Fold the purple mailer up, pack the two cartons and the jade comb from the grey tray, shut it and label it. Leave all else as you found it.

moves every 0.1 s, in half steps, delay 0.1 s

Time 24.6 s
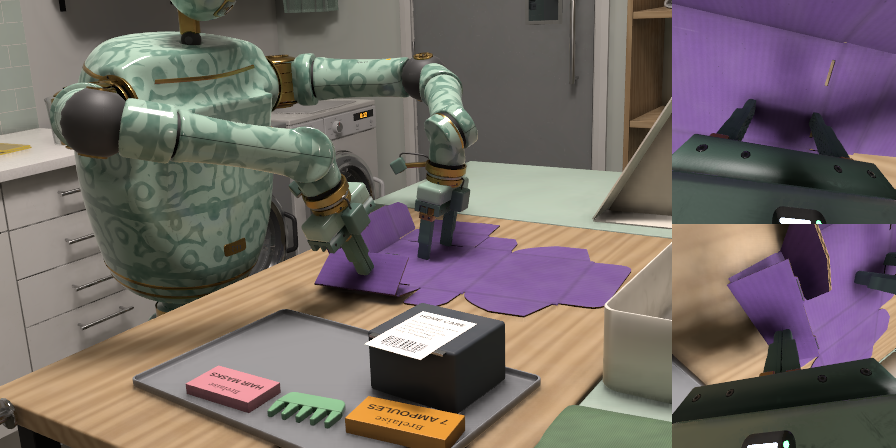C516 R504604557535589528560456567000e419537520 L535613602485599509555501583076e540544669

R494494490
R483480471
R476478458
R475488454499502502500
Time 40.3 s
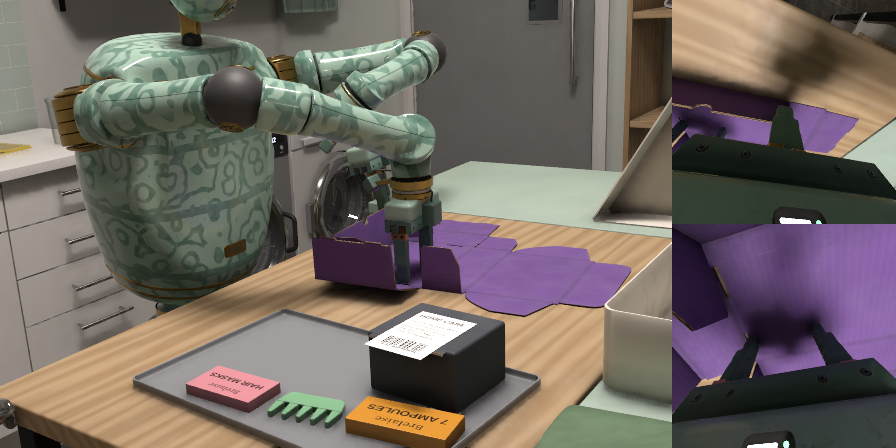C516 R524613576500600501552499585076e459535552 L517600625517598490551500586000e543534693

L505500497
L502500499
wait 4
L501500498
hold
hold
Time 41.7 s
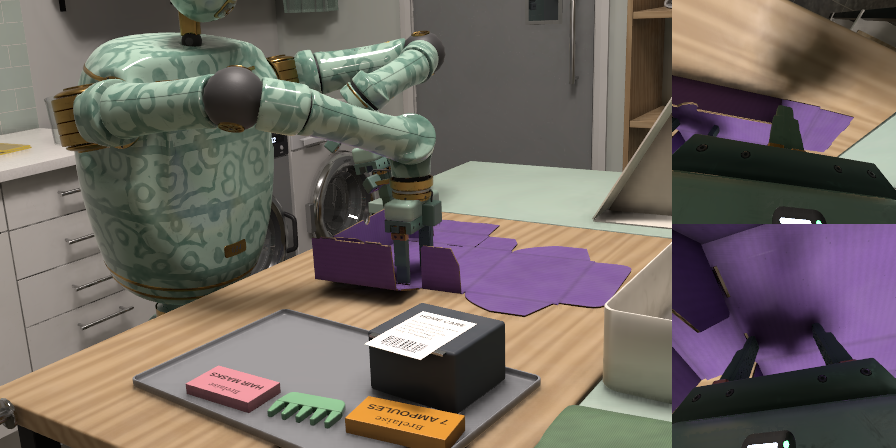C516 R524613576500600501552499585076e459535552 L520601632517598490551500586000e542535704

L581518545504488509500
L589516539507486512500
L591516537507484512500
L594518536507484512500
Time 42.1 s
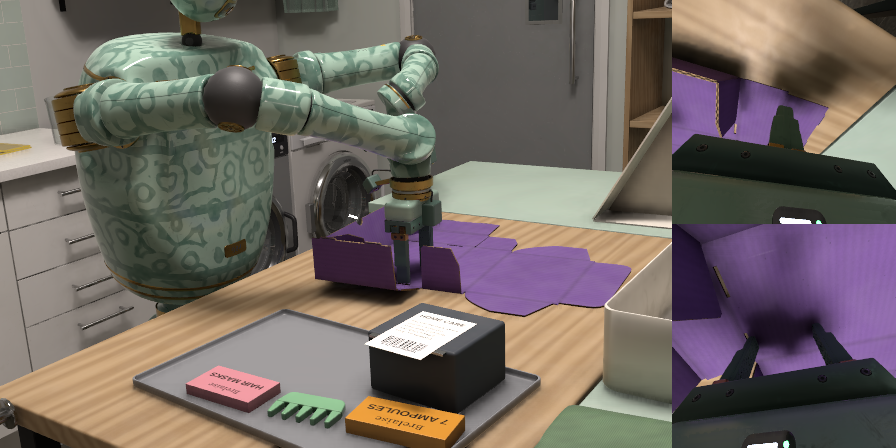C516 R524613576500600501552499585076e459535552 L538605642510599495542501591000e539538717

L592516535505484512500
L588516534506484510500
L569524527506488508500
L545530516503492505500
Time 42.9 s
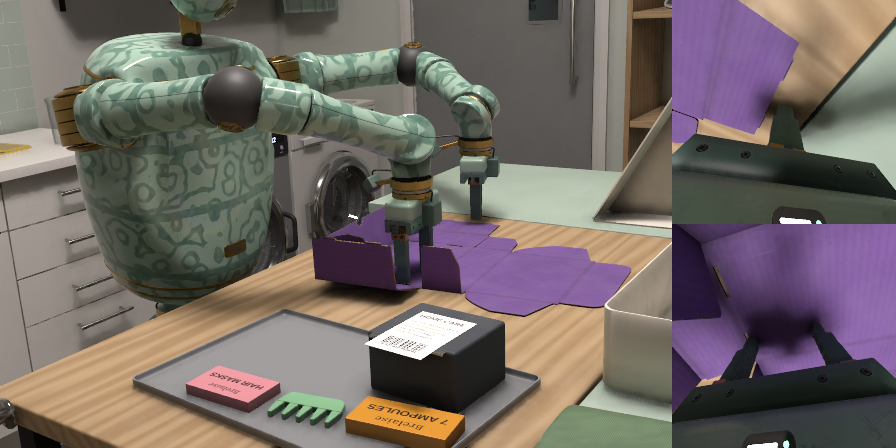C516 R524613576500600501552499585076e459535552 L562613652500600500529500596000e539541718

hold
hold
L491506487
L482504476500498500500
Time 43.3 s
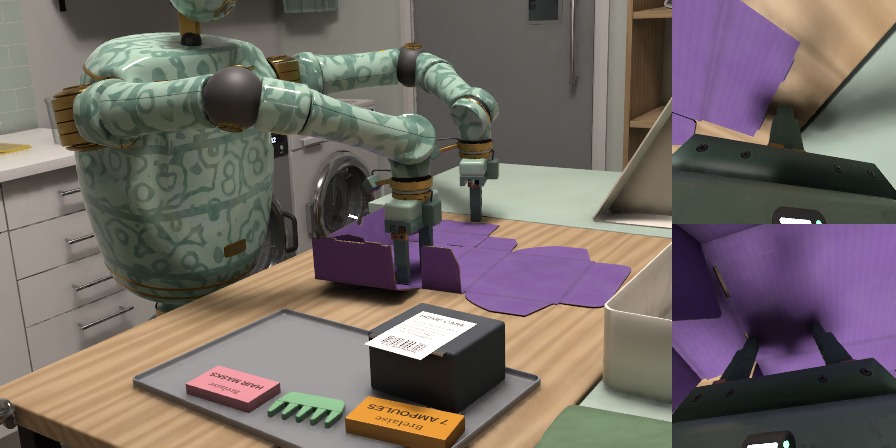C516 R524613576501600501552499585076e459535552 L562614652500600500528500596000e539542718

L483502479
hold
L496498493
L496490493
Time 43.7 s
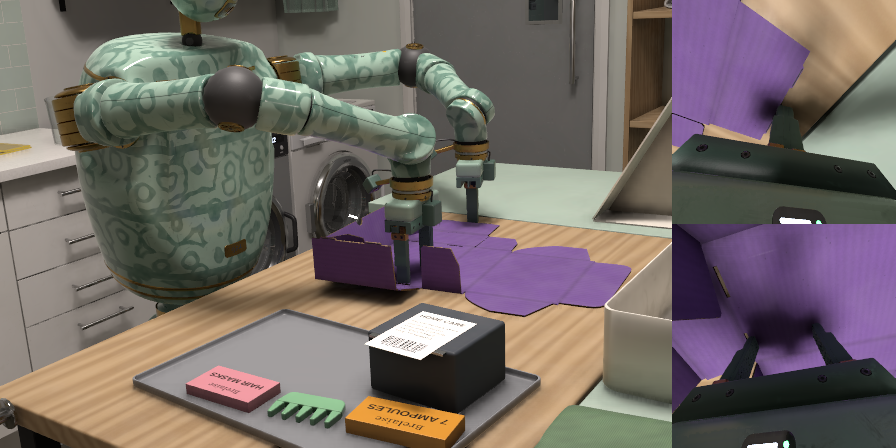C516 R524613576500600501552499585076e459535552 L560614649501600501527499596000e539542716

L494484490493500502500
L494480490484500504500
L493476488476502506500
L490474483469502506500
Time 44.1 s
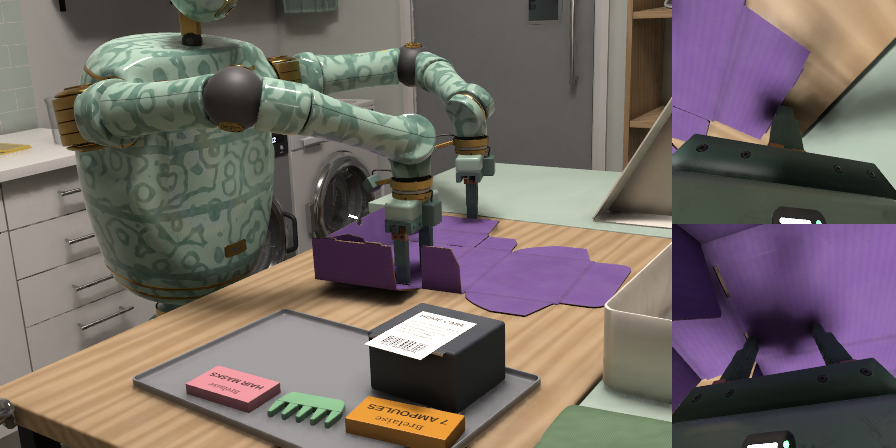C516 R524613576500600501552499586076e459535552 L559611649500600494527506596000e537542721

L487474478463502507500
L485474473461504508500
L482476468461506506500
L479480463465506505500
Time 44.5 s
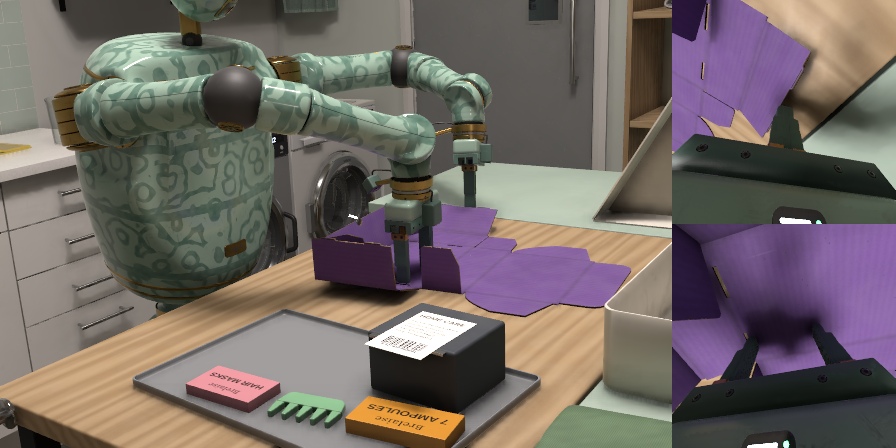C516 R524613576500600501552499586076e459535552 L558604646495595468529532590000e532544731

R499518502 L479484461478502504500
L479486461
L476492458
L479498457
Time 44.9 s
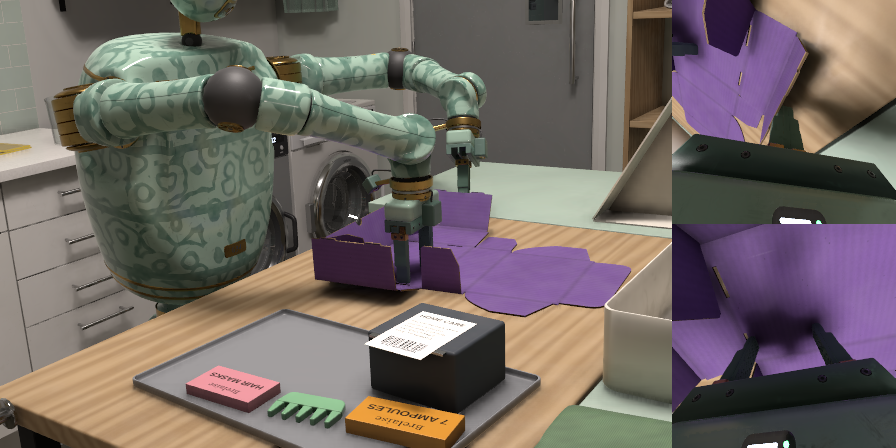C516 R524613576500600501552499586076e459535552 L553601638493590456529544585000e533544729

L475506454
L477514456
L479518463
L484520469
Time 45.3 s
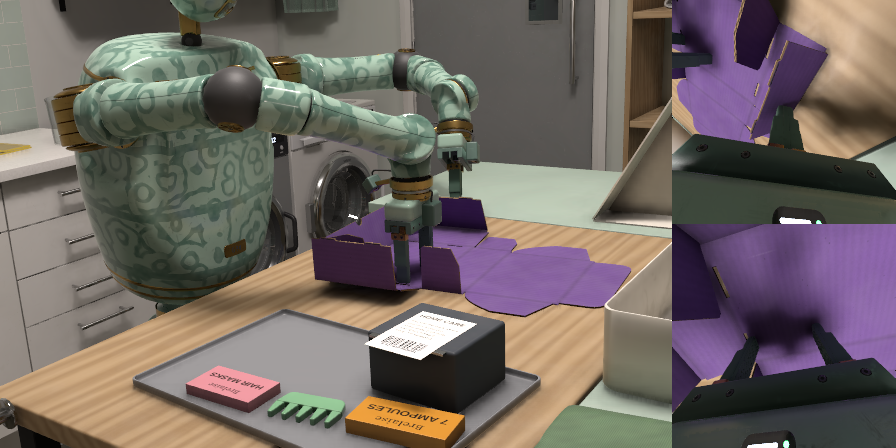C516 R524613576500600501552499586076e459535552 L548603629493590456529544585000e537545723

L487518478
L495510488
L508494510
L519478530
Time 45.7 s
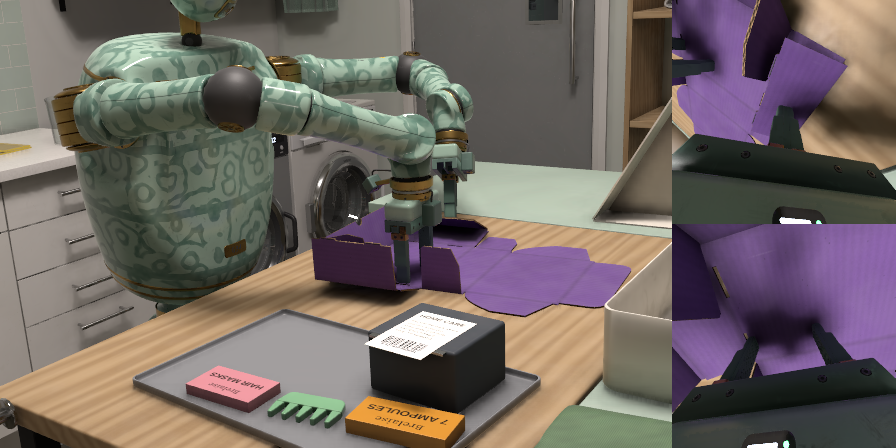C516 R524613576500600501552499586076e459535552 L545605625493590456529544585000e538546720

L526476540
L528488543502500501500
L524516535515498498500e499490504
L516542525526496497500
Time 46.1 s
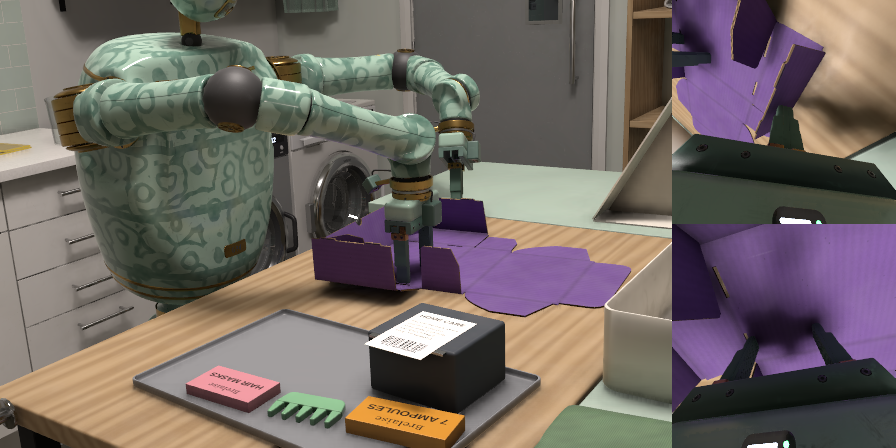C516 R524613576500600501552499586076e459536552 L551602634493590458529542586000e535544726

L509548511524498496500
L503542503518498496500
L499532498511498499500
L497522495
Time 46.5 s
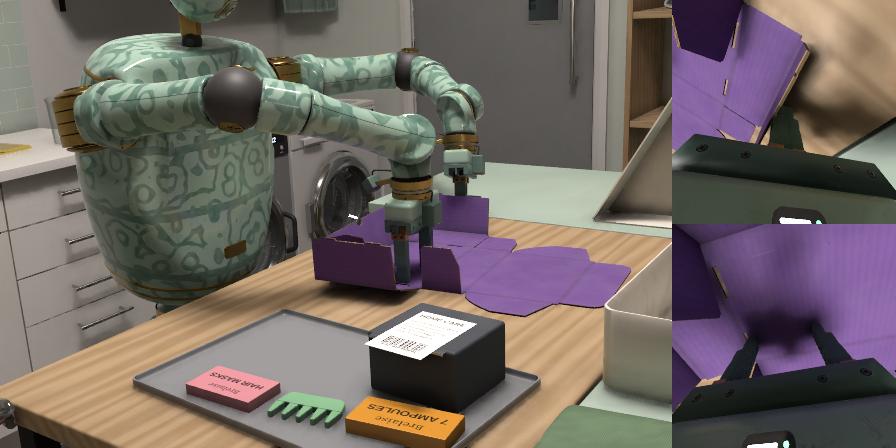C516 R524613576500600501552499586076e459535552 L552611636496596472528528592000e538545720

L496512491
L495502486
L497494489496502501500
L498488493489502501500
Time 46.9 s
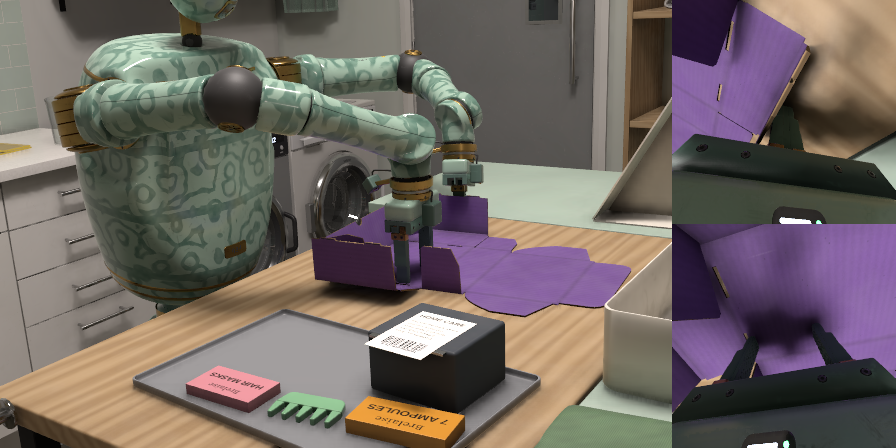C516 R524613576500600501552499586076e460535552 L551613635496596473528527592000e538545719

L498482493485502502500
L496478491481502503500
L493474486478502504500
L491472481476504506500
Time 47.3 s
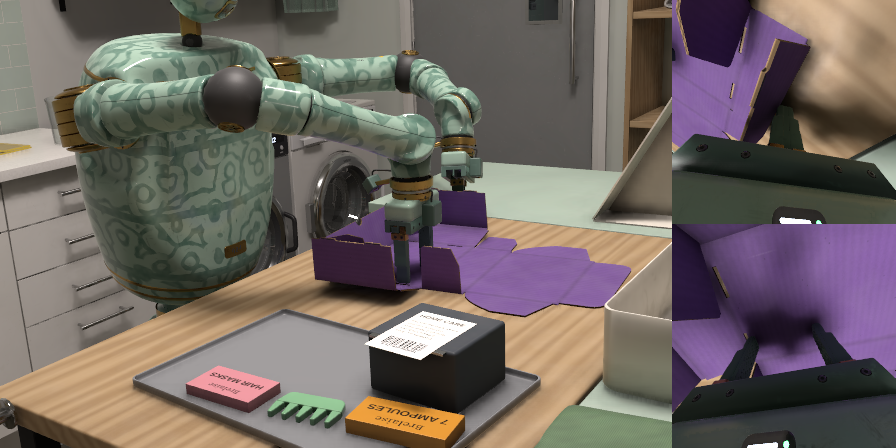C516 R524613576500600501552499586076e459535552 L551609634494593464529537589000e536546723

L489472478477504510500
L488474476478504513500
L488482476480504511500
L489488478485504508500
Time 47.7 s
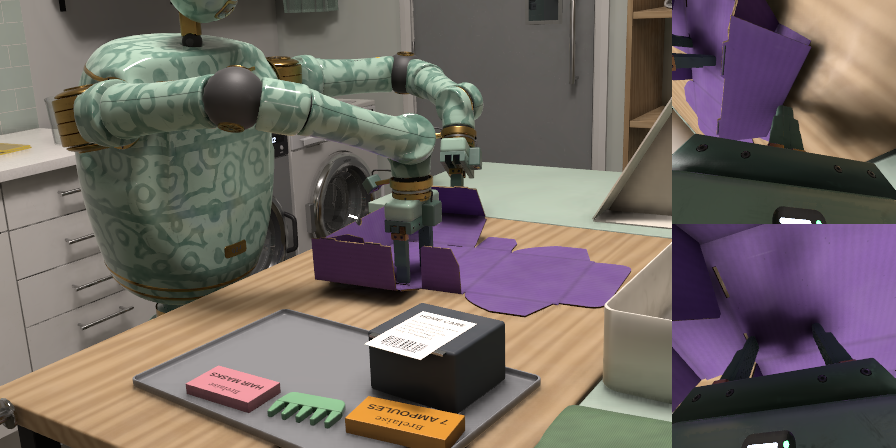C516 R524613576500600501552499586076e459536552 L548602630486584448528554579000e534547728

L493496486491502504500
L496502491
hold
L498506493499500502500
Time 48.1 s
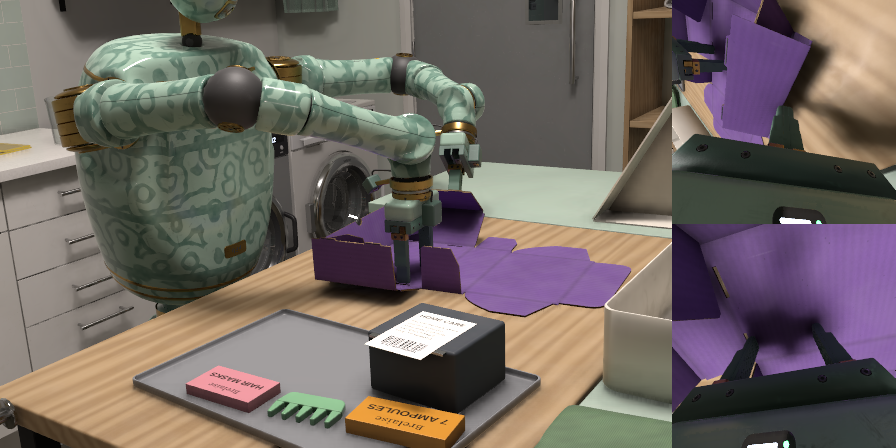C516 R524613576500600501552499586076e459536552 L547600628484581443528559576000e534547728

hold
hold
L516522517525498490500
L536536535550494483500
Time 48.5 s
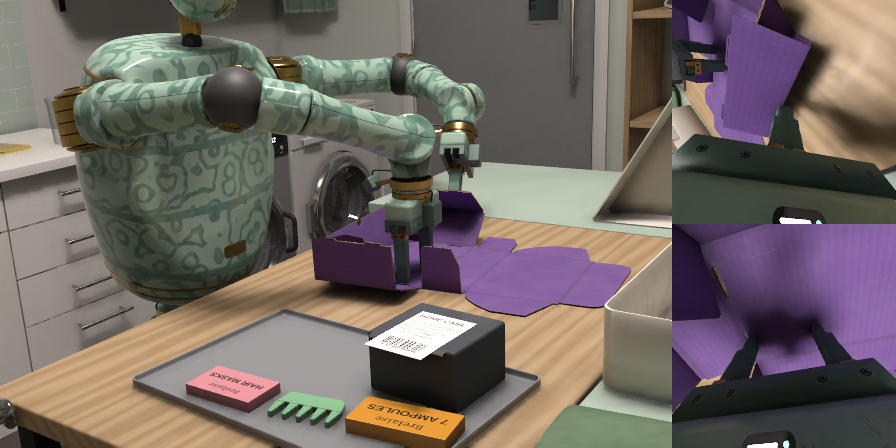C516 R524613576500600500552499586076e459536552 L548601629484582445528557577000e535547727

L556532523559492481500e532468426
Re504504507 L568522502560492485500
L577514475553496487500
L577510454542498491500
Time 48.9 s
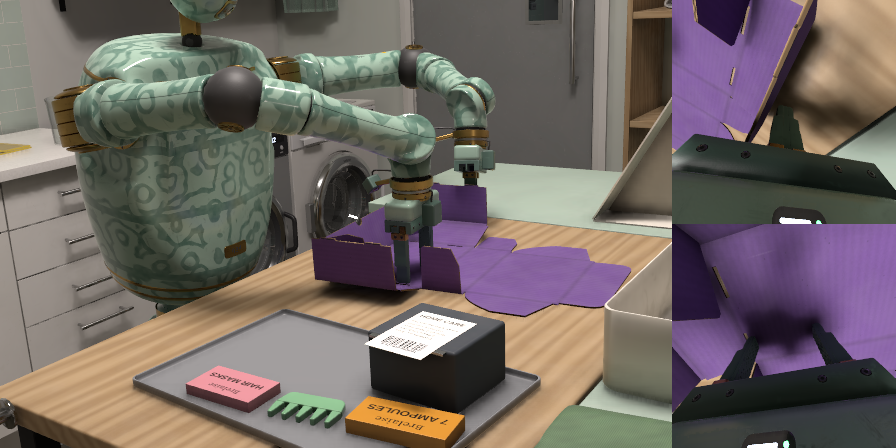C516 R524613576500600501552499586076e459535552 L558607633496598479528521594000e540541713

L556520453526498495500
L529528462511500497500
L513526481
L506520493501500498500
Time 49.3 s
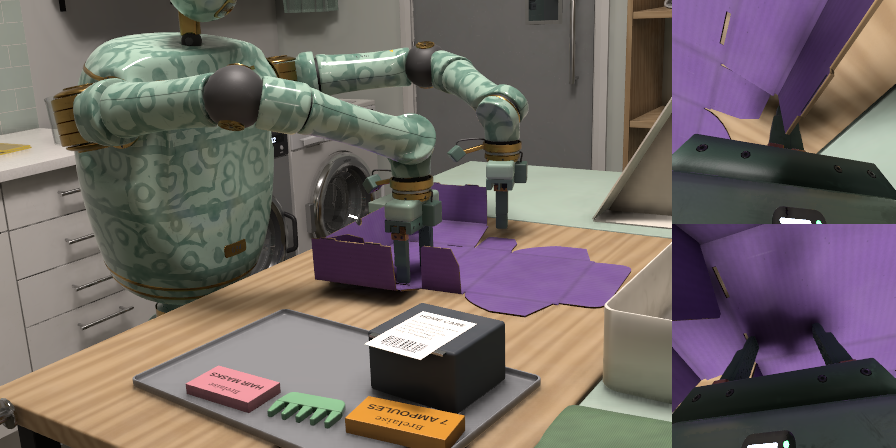C516 R524613576500600501552499585076e460535553 L570612623499600500528500596000e543541688

L502516499
L500514500
L500510500
hold
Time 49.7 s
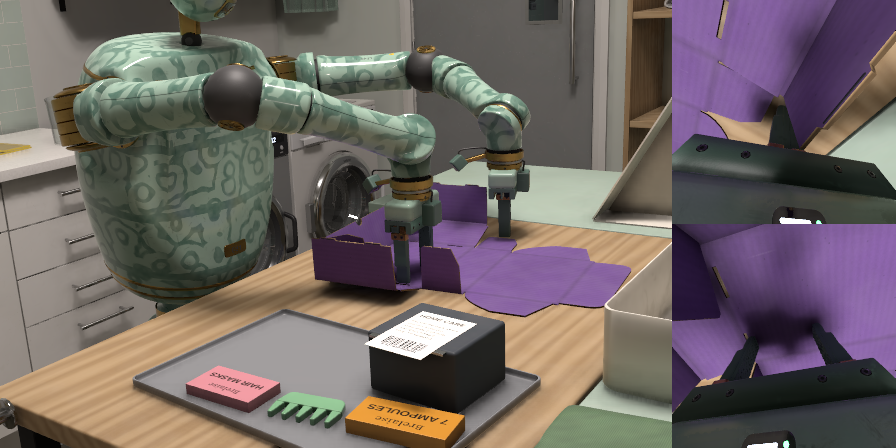C516 R524613576500600501552499585076e460535553 L570614623500600500528500596000e543542688

hold
L493508486
L486504475
L488504476
hold
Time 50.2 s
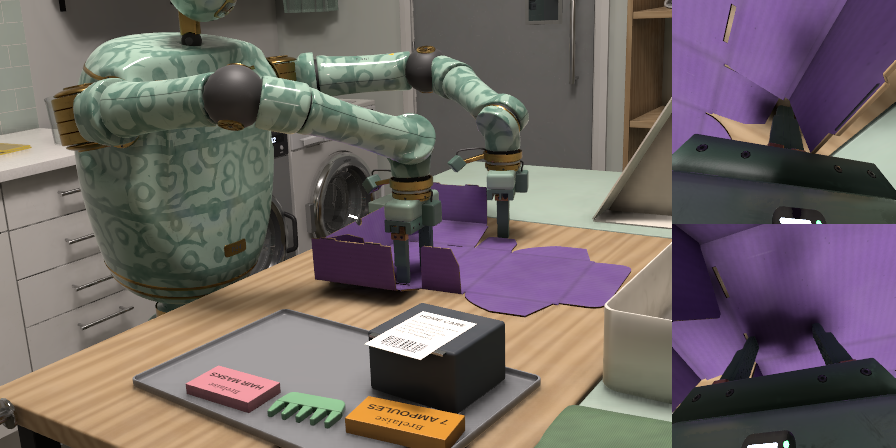C516 R524613576500600501552499585076e460535553 L568614620500600501528499596000e543542686

L498498493
L498492493
L498486491495500505500
L496480491488500507500
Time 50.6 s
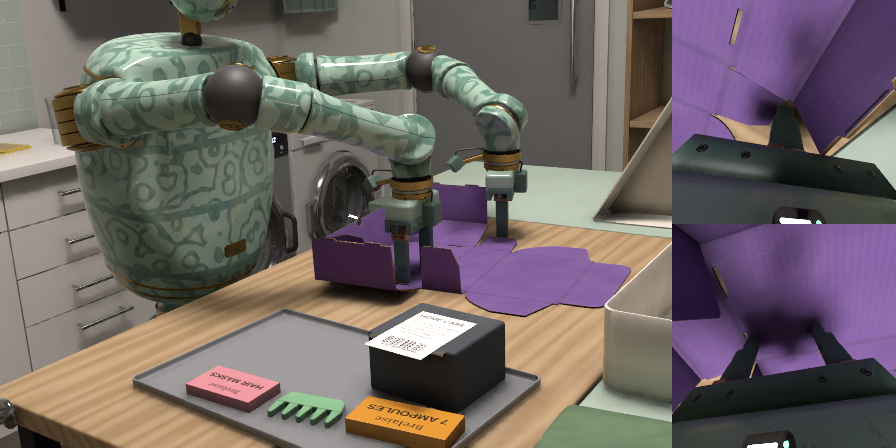C516 R524613576500600501552499585076e460535553 L568613620500600501528499596000e543541686

L495476486480500511500
L494476484475500514500
L491476479471500517500
L488476474466502520500
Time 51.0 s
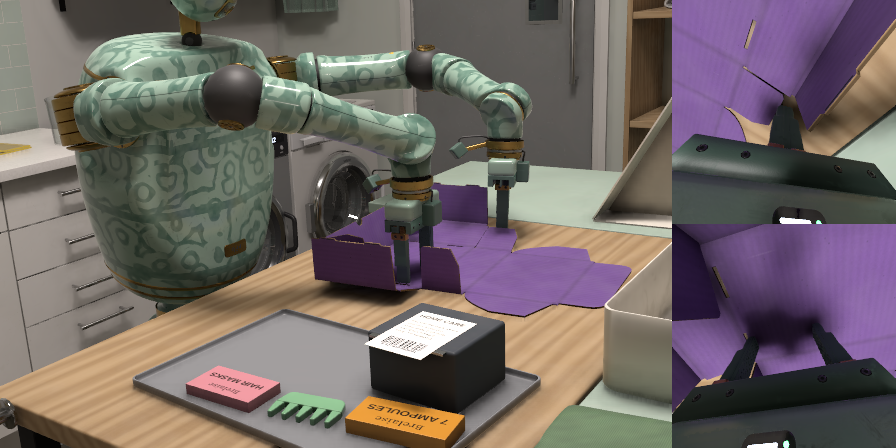C516 R524613576500600501552499585076e460535553 L568608619493599489527513595000e543541690

L484478469466502520500
L483482464471500517500
L483482462483498510500
L483484464493500502500
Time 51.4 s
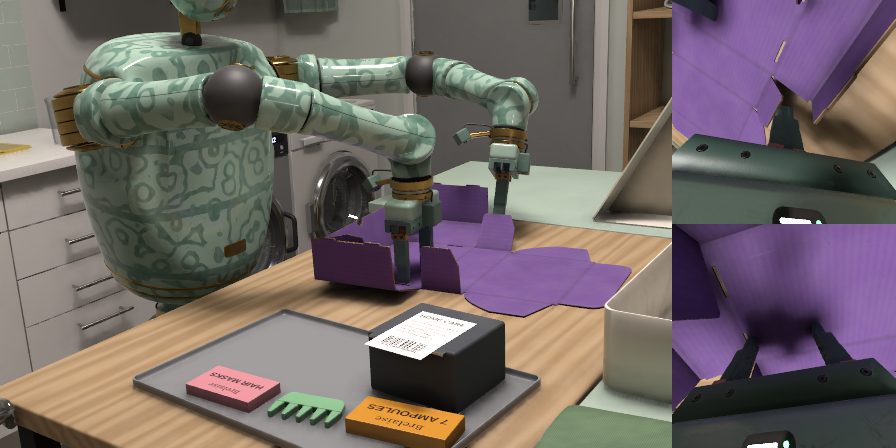C516 R524613576500600501552499585076e459535553 L564603612479591465524539589000e543545695

L480492459498506499500
L480500457499510498500
L480508457503516490500
L480516459509520484500
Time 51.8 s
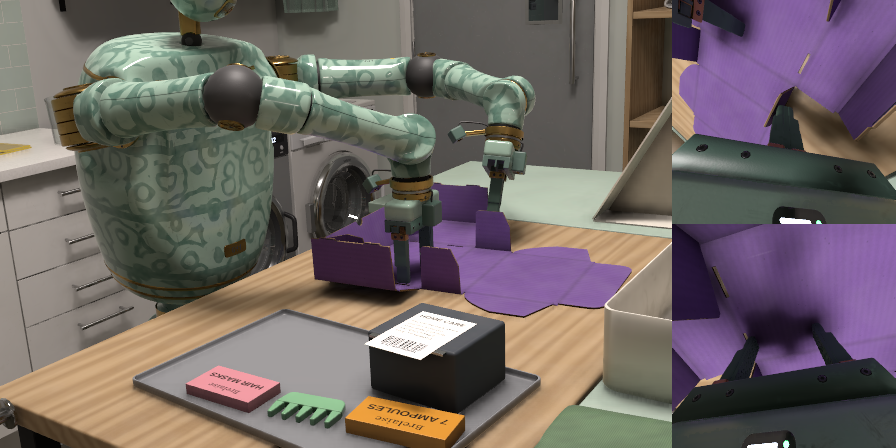C516 R524613576500600501552499585076e460535553 L560601604478591464528541587000e543545690

L479522463512520485500
L482526468512516487500
L486530474511512489500
L491530481511510491500
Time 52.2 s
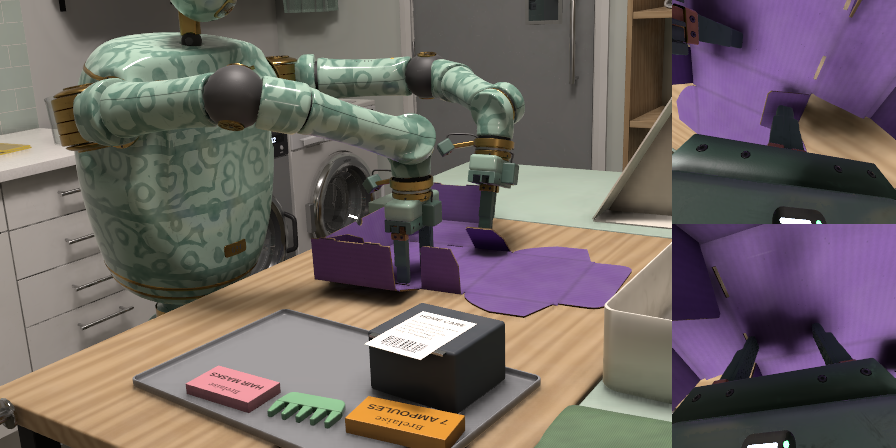C516 R524613576500600501552499585076e460535553 L556605596485596475544530585000e543544679

L495526488508506492500
L498522493505502495500
L501516498
L502510501502500501500
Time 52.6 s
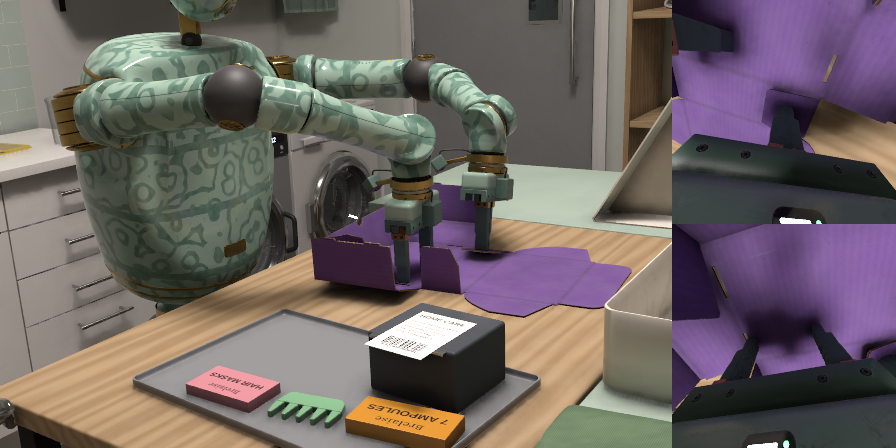C516 R524613576500600501552499585076e460535553 L554611593489598482550521584000e541545672

L501506502
L501504502
L501492502502498499500
L501482502507498498500
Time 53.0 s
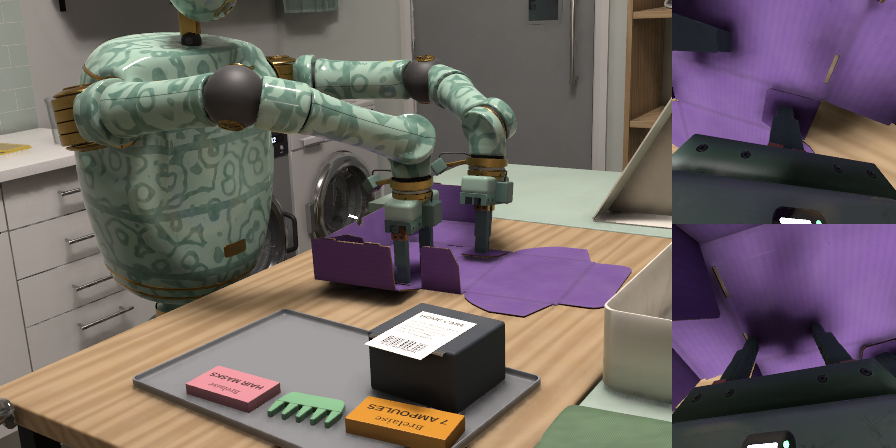C516 R524613576500600501552499585076e460535553 L554612593489598482550520584000e541545672

L502484501505500497500
hold
hold
hold
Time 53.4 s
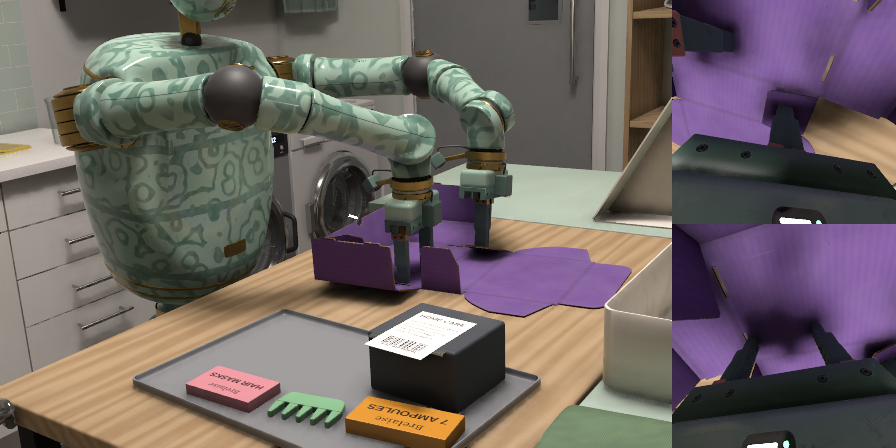C516 R524613576500600501552499585076e460535553 L554609594491599485550517585000e541543671

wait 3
R499518502499500502495 L501502498500500500540
L501502498500500500540
L502502499500500500540
L502502499500500500540
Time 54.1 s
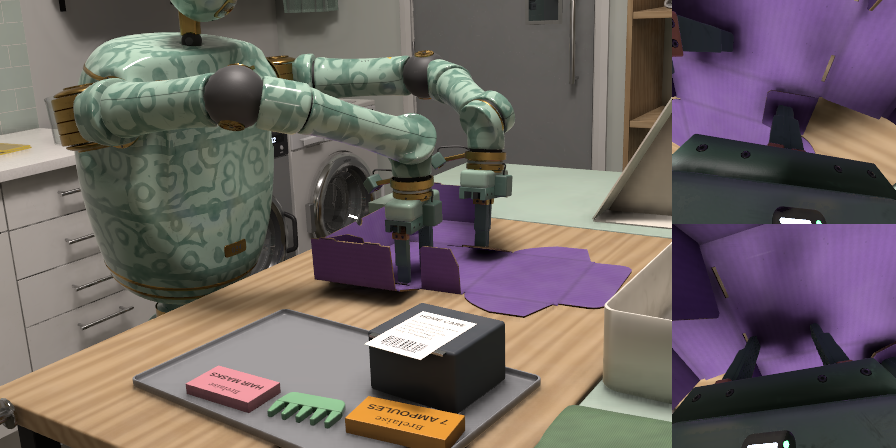C516 R524613576500600501552499585071e460535553 L554609594491599485550517585000e541543671

L502502501500500500540
L502500501500500500540
L501500498500500500539
hold
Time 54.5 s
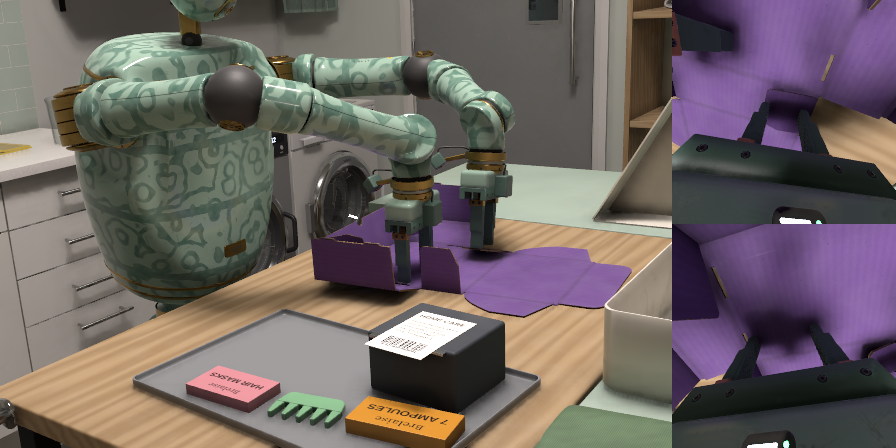C516 R524613576500600501552499585071e460535553 L554609594492599485550517585055e541543671

hold
L502502501
hold
hold
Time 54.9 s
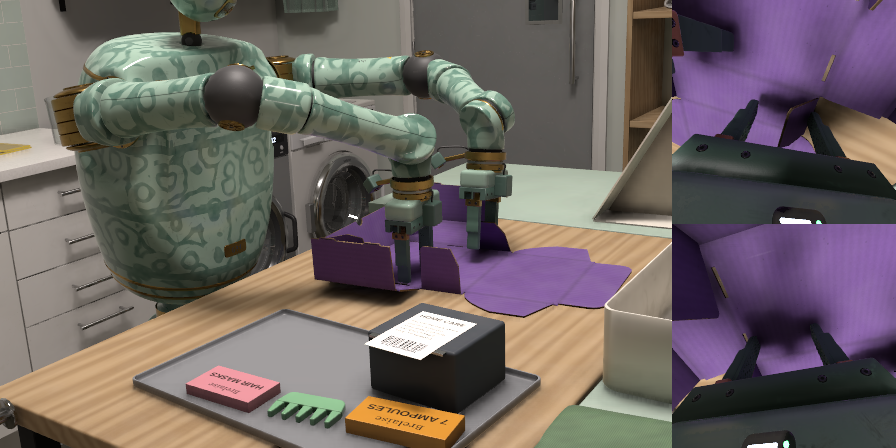C516 R524613576500600501552499585071e460535553 L554609593492599485550517585070e541543671

R498508499 L507500512508500502500
R497492497 L520498534524502504500
R492478485 L524496542531504508500
R483470471 L510498534530504512500e480474451
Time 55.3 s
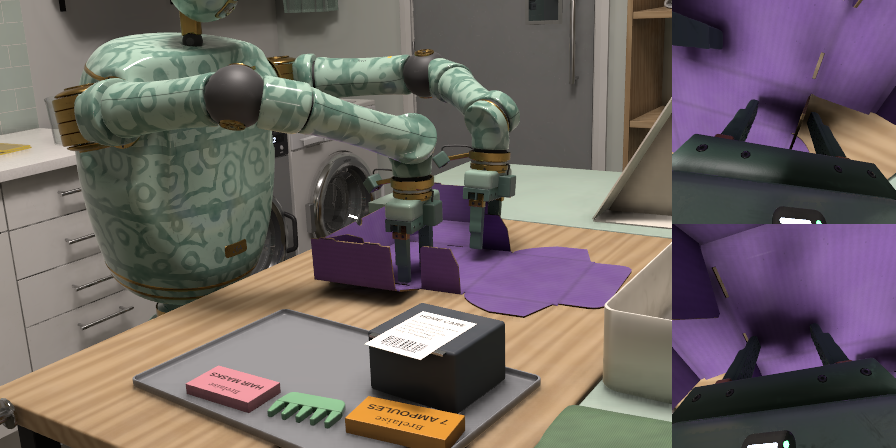C516 R524612575499600501552500585071e459533552 L557609598489599497550508586070e540541667

R477472461 L506498524522500510500e477460448
R475478454501500502500 L507494512e486468467
R486482453504500507500
R510486461508500517500
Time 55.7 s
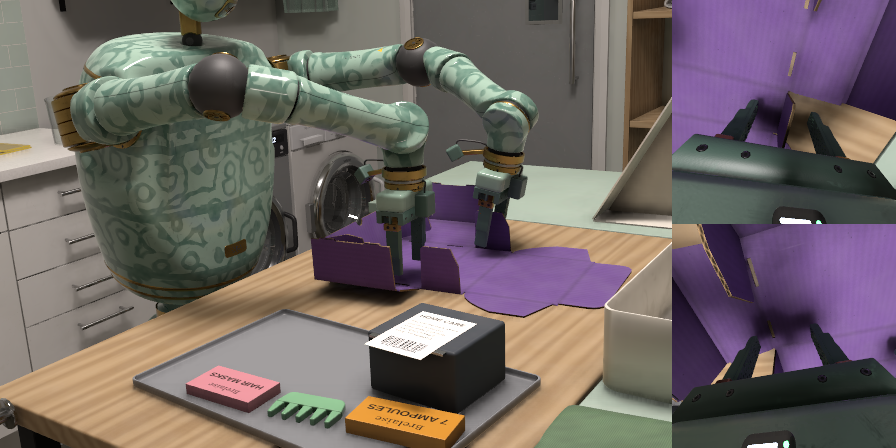C516 R519607566499600501552500585071e454530546 L558609602483598509551501586070e537535660

R526490474511500522500 L500500500
R517494490
R504498499501500502500
hold
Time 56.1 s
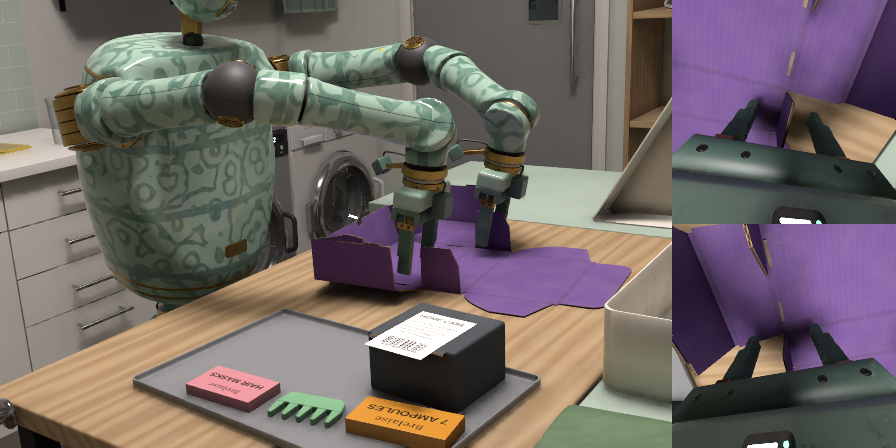C516 R523605561488599507552500585071e459533552 L559609602483598509551501586070e537535660

hold
hold
hold
R498498501 L497498503
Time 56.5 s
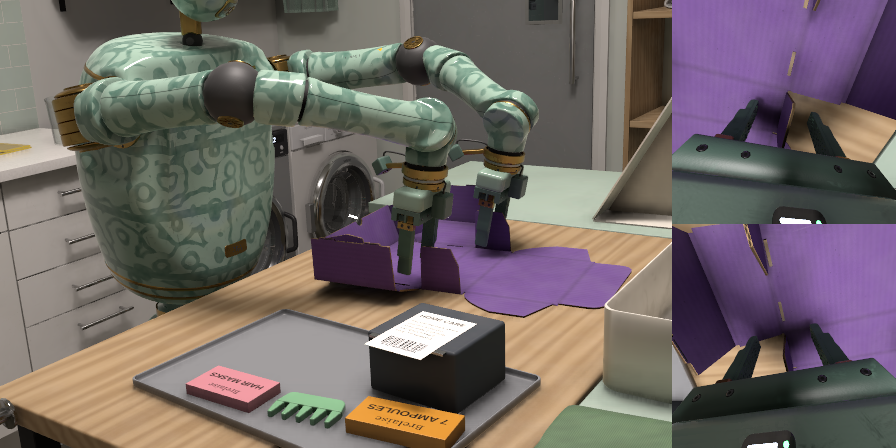C516 R523605561488599507552500585071e459534553 L559609602483598509551501586070e537535660

hold
hold
hold
hold
hold
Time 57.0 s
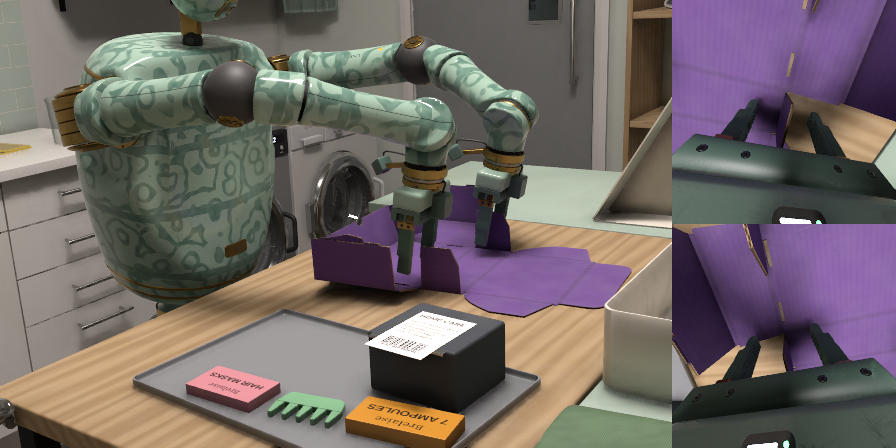C516 R523605561488599507552500585071e459533552 L558609603483598509551501586070e537535661

hold
R496498501500500500474 L498500501500500500460
R492498500500502500500 L495500503500500500460
L496498501500500500460
L498498499500500500469
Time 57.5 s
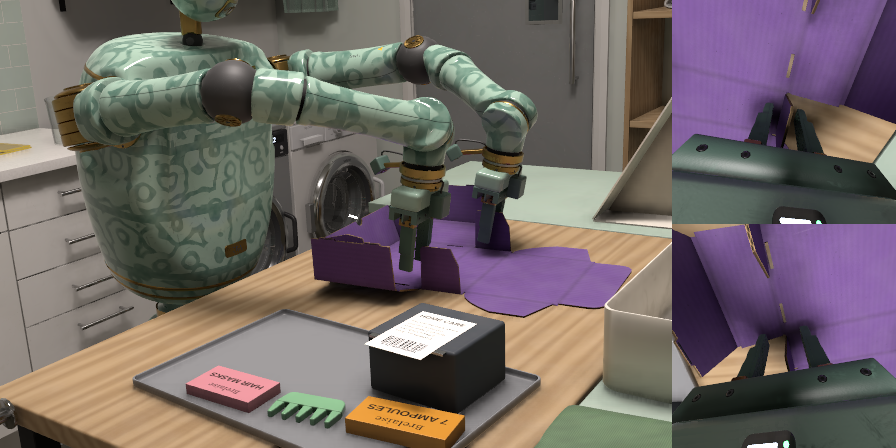C516 R522605561488599507553500585045e458533551 L558609603483598509551501586021e537534661

R499500502
L498500501
L497498503496500493500
L495496503490500483500
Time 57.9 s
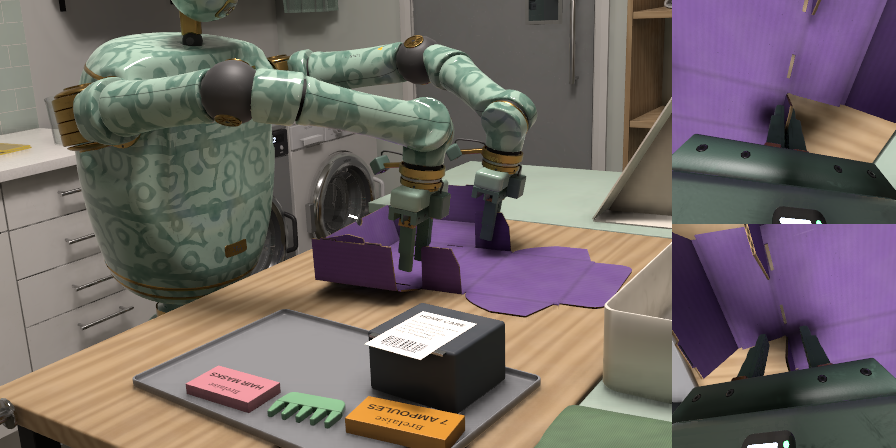C516 R522605561488599507553500585045e458533551 L558609603484598509551501586002e537534661

L495496505485500471500
L492494506479500463500
L490494508474500458500
L488494507473500455500
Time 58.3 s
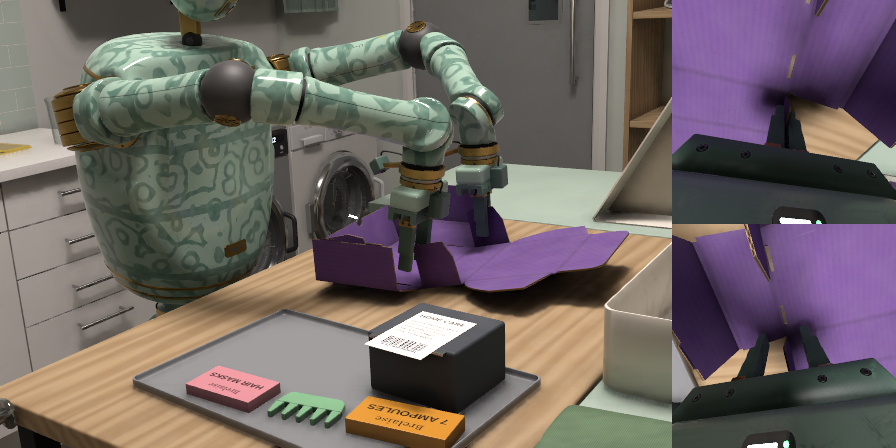C516 R522605561488599507553500585045e459533551 L557607604508600496550500587002e540528672

L485496508473502455500
L485498508473502455500
L486498507476502460500
L488500505482502468500
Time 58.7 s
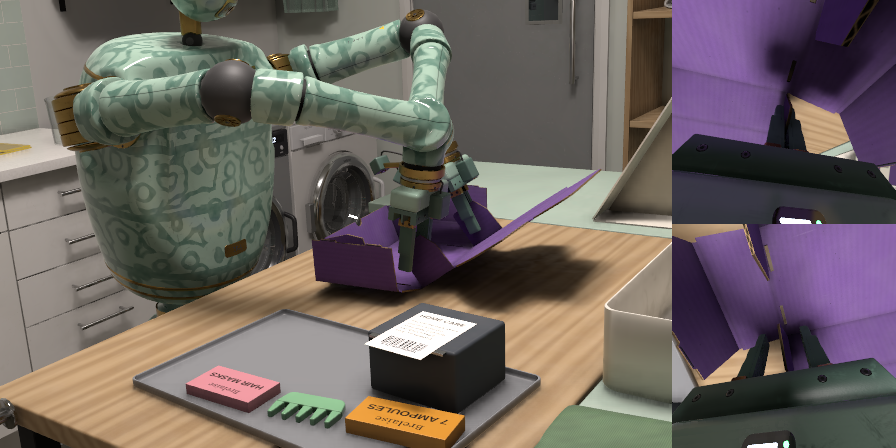C516 R522605561488599507553500585045e459533551 L553606606543586474551501586002e540523682

L493500504488500476500
L495500503492500485500
L499502502496500493500
hold
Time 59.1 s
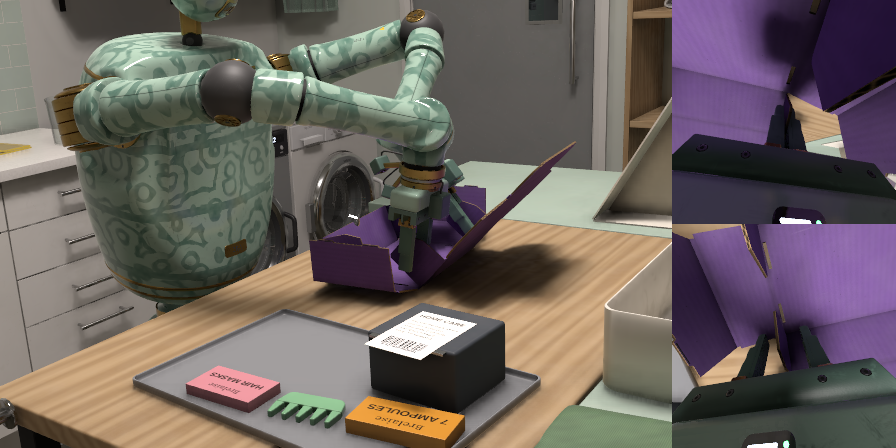C516 R522605561488599507553500585045e459533551 L552606606553578468551501586002e540523682

hold
R500500500500500500460
R500500500500500500460
R498498499500500500461
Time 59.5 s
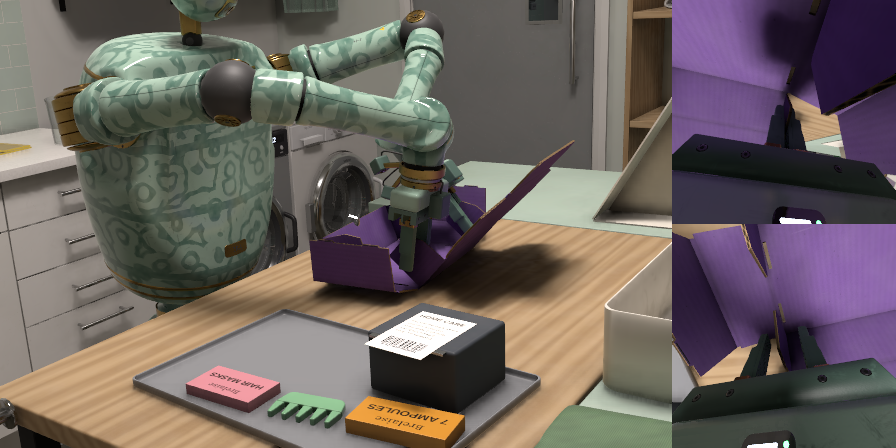C516 R522605561488599507553500585009e459533552 L552606606553578468551501586002e540523682

hold
R499500502
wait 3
L500502500501500498532
hold
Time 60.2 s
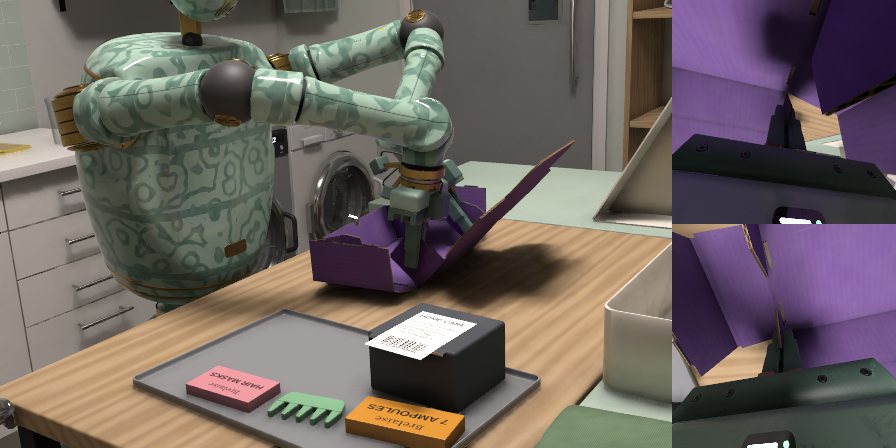C516 R522605561488599507553500585002e458533551 L552606606553578468551501586002e540523682

hold
L502498501
R500498500
hold
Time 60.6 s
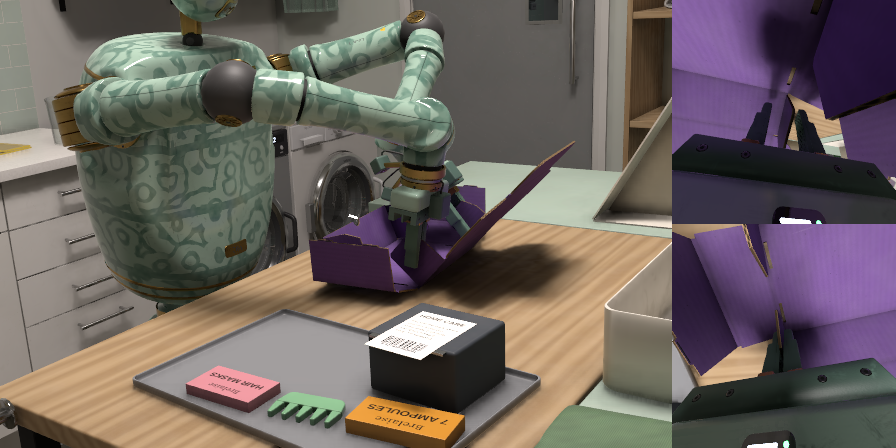C516 R522605561487599507553500585002e459533552 L552606606554578468551500586034e540523682

hold
R500500500
L488494505498498499500
L469488516497498495500
R498500499497500495500 L456486525497498495500
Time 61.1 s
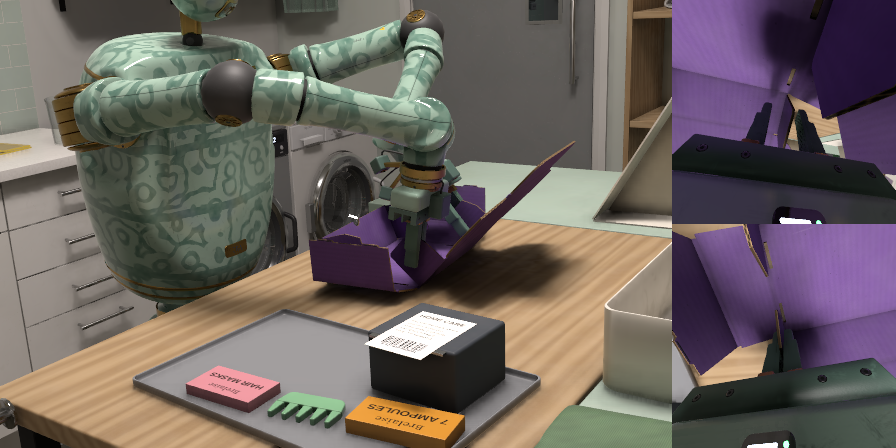C516 R522605561487599508553500585002e459533552 L549605608555577468550500586034e540522682

R498500501493500488500 L451490528
R495502503489500480500 L451500528499500498500
R492502506483500471500 L451510526
R488504507478498465500 L464512519
